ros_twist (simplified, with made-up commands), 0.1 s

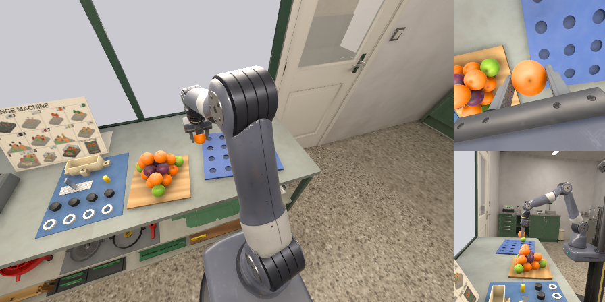R 572 89 176, 13 -1 -99, -1 -100 1, 53. Base. Camera 16 131 703, 63 -19 -75, -29 -96 0

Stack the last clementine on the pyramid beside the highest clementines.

twist: {linear: {x: -0.071, y: 0.233, z: 0.031}, angular: {x: -0.01, y: 0.04, z: 0.09}}
gripper: {position: 0.050}
cmd_vel: {linear: {x: 0.000, y: 0.000}, angular: {z: 0.00}}
